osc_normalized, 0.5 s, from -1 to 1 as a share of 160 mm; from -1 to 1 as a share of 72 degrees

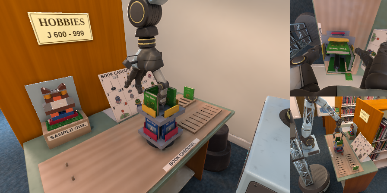R 518 63 263, -1 -3 -100, 99 -15 -1, 106, tips 0 -66 176, 30 123 159, 0 64 178, -30 123 159. Camera 182 450 499, 62 -66 -43, -74 -67 -5

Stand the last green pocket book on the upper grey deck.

[-0.003, -0.007, 0.112, 0.000, 0.000, 0.000, -0.39, 0.000, 0.010, 0.000, 0.000, 0.004, -0.007, 0.000, -0.006, 0.000, 0.000, 0.003, -0.005]
